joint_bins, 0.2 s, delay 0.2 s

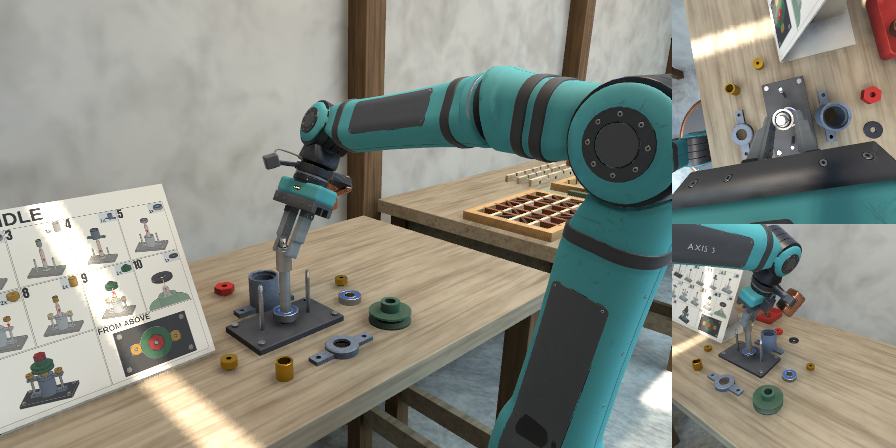R joints -2 -15 116 27 84 79, 482 115 152, -6 45 -89, 99 14 0, 26. Base. Camera -325 541 489, 80 -52 -31, -55 -84 0

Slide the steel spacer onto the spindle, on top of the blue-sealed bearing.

128 129 134 129 121 124 1 128 128 128
